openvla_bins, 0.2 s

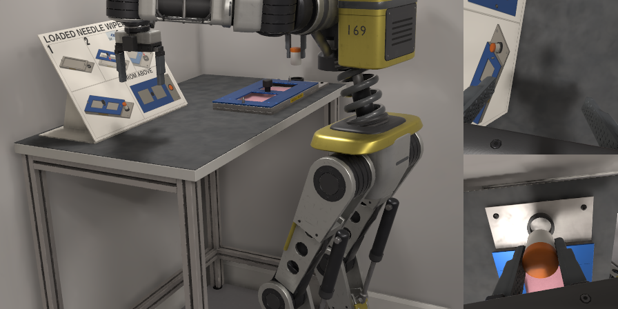R 207 -324 2225, 4 95 30, 93 8 -37, 35. L -230 -193 1757, 4 95 30, 87 11 -48, 110. Base. Camera 485, -4 -95 -31

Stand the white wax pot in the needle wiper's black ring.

129 138 133 128 129 128 59 128 128 128 128 128 128 254 128 128 128
